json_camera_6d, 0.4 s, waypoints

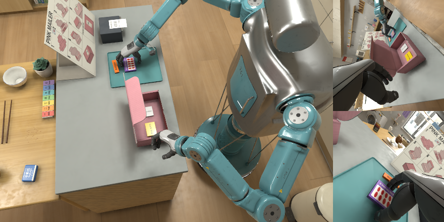R -184 -243 1311, -4 45 89, -98 13 -11, 70, tips 15 4 124, 21 89 125, 4 90 125. L -20 146 938, -38 62 69, 57 74 -35, 30, tips 16 -24 125, 21 -69 126, 4 -70 125. Base. Camera 1907, 4 -45 -89
{"right": {"position": [-0.184, -0.243, 1.311], "rotation": [0.170, 0.881, -0.441, -0.985, 0.134, -0.112], "gripper": 0.070, "thumb": [0.015, 0.004, 0.124], "index": [0.021, 0.089, 0.125], "middle": [0.004, 0.090, 0.125]}, "left": {"position": [-0.020, 0.146, 0.938], "rotation": [0.729, -0.260, 0.633, 0.569, 0.743, -0.351], "gripper": 0.030, "thumb": [0.016, -0.024, 0.125], "index": [0.021, -0.069, 0.126], "middle": [0.004, -0.070, 0.125]}, "base": [0.000, 0.000, 0.000]}

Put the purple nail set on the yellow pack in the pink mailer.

{"right": {"position": [-0.194, -0.239, 1.316], "rotation": [0.170, 0.881, -0.442, -0.985, 0.135, -0.112], "gripper": 0.069, "thumb": [0.015, 0.006, 0.124], "index": [0.021, 0.089, 0.125], "middle": [0.004, 0.088, 0.126]}, "left": {"position": [-0.020, 0.146, 0.938], "rotation": [0.729, -0.260, 0.633, 0.569, 0.743, -0.351], "gripper": 0.030, "thumb": [0.016, -0.025, 0.125], "index": [0.021, -0.070, 0.126], "middle": [0.004, -0.070, 0.125]}, "base": [0.000, 0.000, 0.000]}
